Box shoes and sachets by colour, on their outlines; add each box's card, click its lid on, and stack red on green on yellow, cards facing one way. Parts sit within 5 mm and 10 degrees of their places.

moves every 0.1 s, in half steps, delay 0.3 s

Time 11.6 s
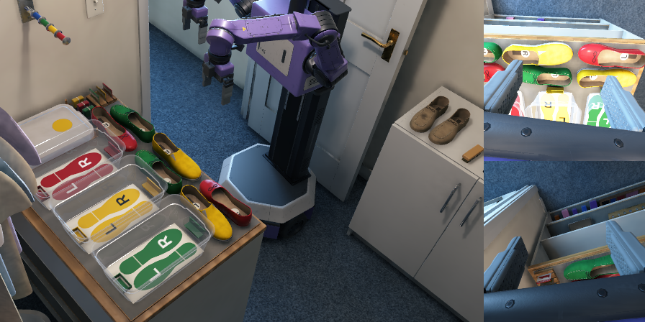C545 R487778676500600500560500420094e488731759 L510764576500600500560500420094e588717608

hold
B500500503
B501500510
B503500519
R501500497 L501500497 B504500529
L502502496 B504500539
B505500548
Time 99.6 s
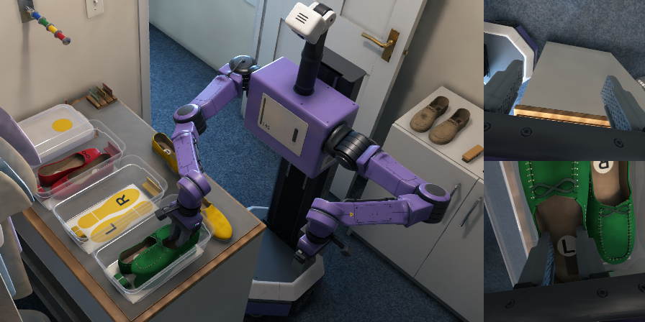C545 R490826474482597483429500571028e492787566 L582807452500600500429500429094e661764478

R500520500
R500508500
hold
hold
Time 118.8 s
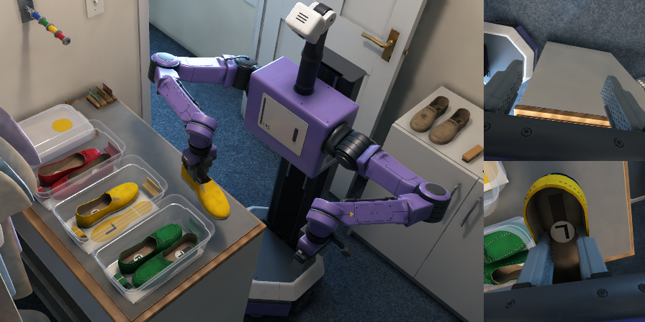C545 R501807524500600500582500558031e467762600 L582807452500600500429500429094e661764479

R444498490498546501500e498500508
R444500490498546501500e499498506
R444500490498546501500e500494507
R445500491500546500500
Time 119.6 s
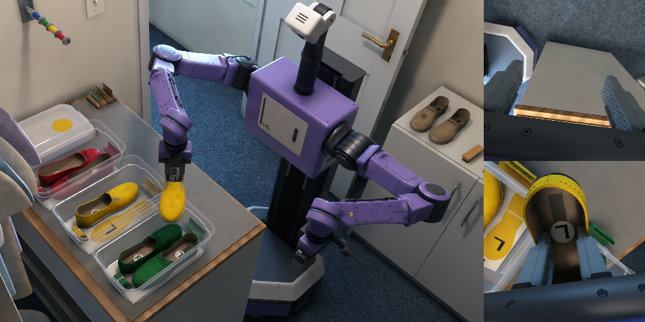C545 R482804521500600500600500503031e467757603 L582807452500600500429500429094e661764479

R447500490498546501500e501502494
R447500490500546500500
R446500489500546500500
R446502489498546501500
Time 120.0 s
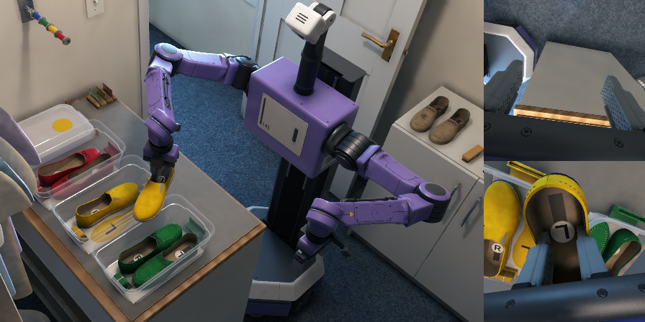C545 R472804519500600500597500475031e468756603 L582807452500600500429500429094e661764479

R445506491498544501500
R448516492498540501500
R451530493500536500500e499518487
R464548494500524500500e495528491
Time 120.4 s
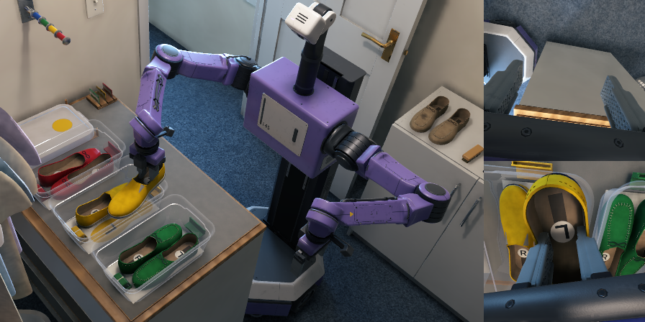C545 R463805517501600500585500448031e469755600 L582807452500600500429500429094e661764479

R476558496e492532495
R489544497
hold
hold
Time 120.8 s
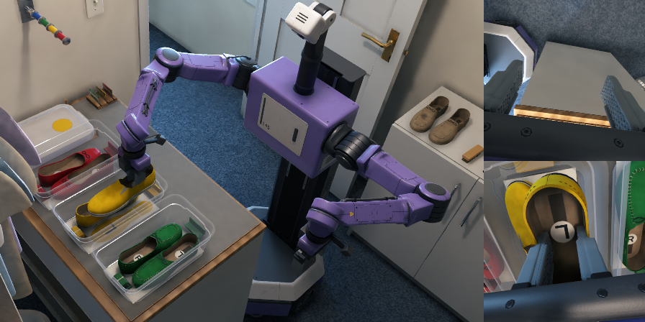C545 R454810516501600500572500430031e469758598 L582807452500600500429500429094e661764479

hold
hold
hold
R500502500
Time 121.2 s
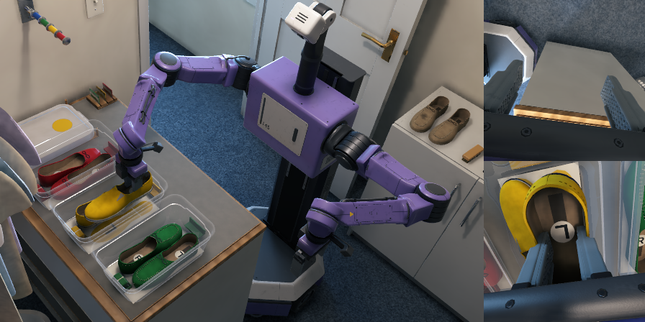C545 R452816515501600500571500429031e468761598 L582807452500600500429500429094e661764479

R501520502
R501542502
R500566500498498501500
R499582498e492538502
R500582500e493540500
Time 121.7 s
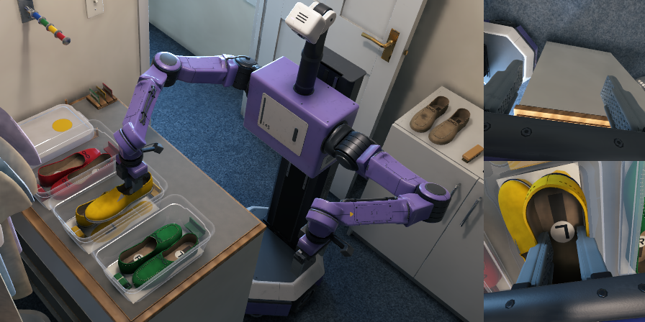C545 R453818515501600500571500429031e468761598 L582807452500600500429500429094e661764479

R500572500e495536496
R500554500e497526499
R502538499
R501522502
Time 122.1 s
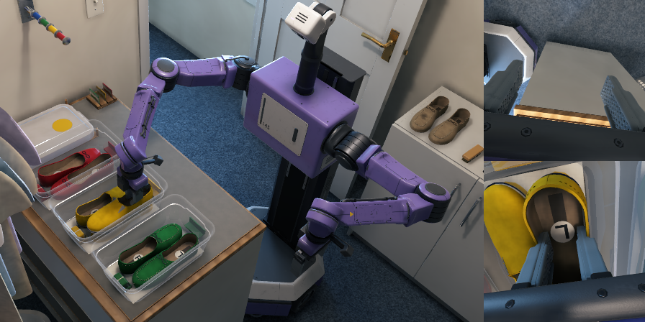C545 R452832515500600500571500430031e467767598 L582807452500600500429500429094e661764479

hold
hold
R500498500
hold
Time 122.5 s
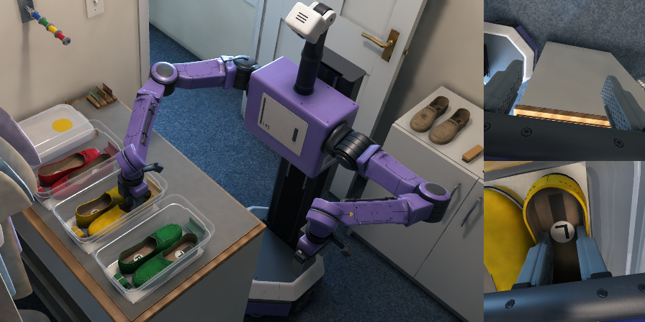C545 R452838515500600500571499430031e466771597 L582807452500600500429500429094e661764479

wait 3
R500502500
R503504501
hold
R500502500500500500490
R500500500500500500490
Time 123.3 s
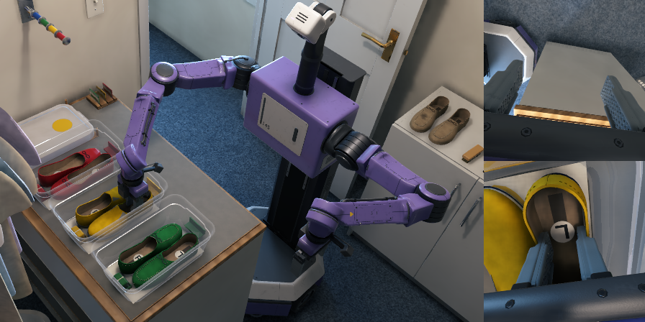C545 R452839515500600500571499430031e466771597 L582807452500600500429500429094e661764479

R500498500498500501490
R500498500498500501492
R498494501
R500472500
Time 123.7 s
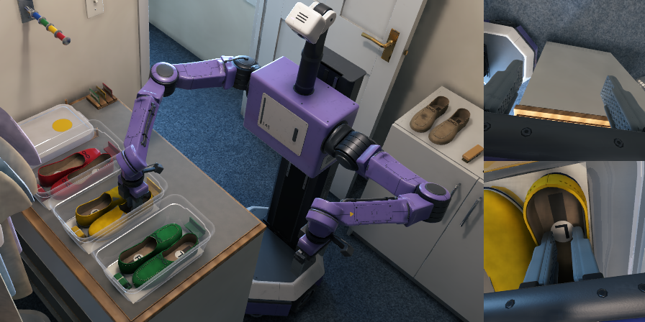C545 R453839515501600500571499430021e466771597 L582807452500600500429500429094e661764479

R501444502
R506412506499500503500e501462516
R512394516496500505500e497452530
R514386534493500507500e493446554
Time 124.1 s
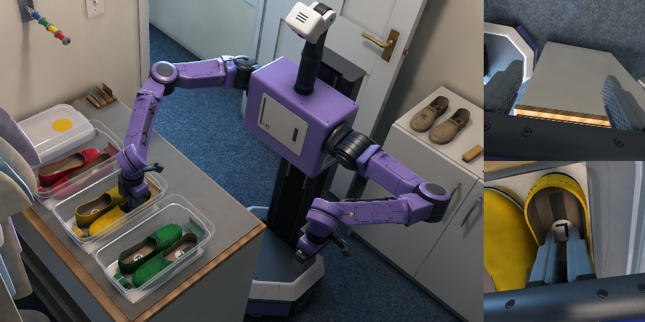C545 R453838515500600499571499430013e466770598 L582807452500600500429500429094e661764479

R508388556493500507540e490448576
R496414585491500508540e486464600
R482444608491500508539e485484622
R469476622492500510500e488506634
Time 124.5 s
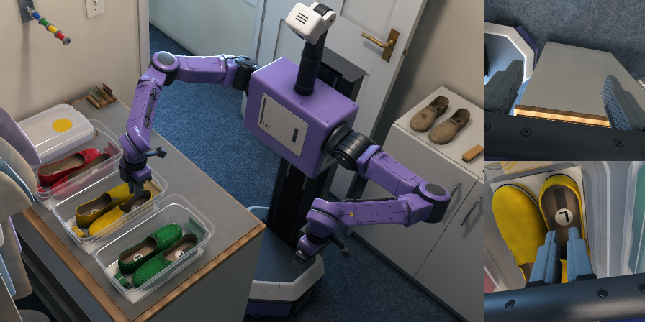C545 R454821518497600497572499430013e466762603 L582807452500600500429500429094e661764479

R464494628494500509500e496522639
R462504629494500509500e507532637
R462508629493502507500e517540635
R462510629493502507500
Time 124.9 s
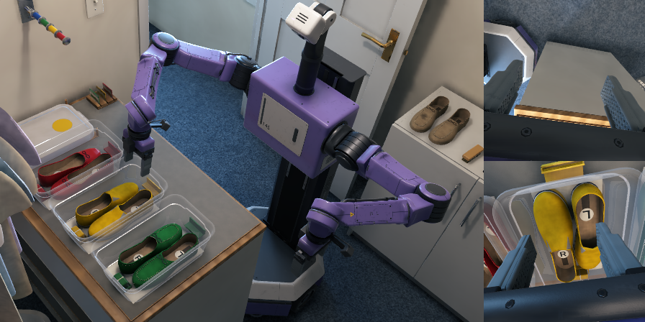C545 R452808535492599490572499430072e463758623 L582807452500600500429500429094e661764479

R460512630491500508500
R460514630492500510500
R460518630492500510500
R462520629494500509500
